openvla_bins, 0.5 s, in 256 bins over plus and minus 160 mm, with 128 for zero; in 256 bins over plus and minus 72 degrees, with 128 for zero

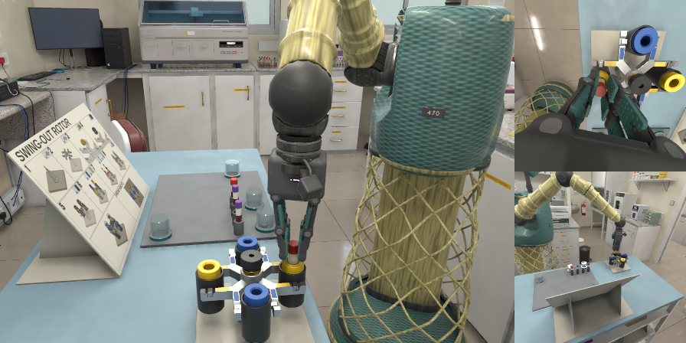R 57 111 600, -1 93 37, -99 -7 15, 15. Camera 475, 1 -93 -37

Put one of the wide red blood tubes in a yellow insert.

128 133 130 128 128 128 0
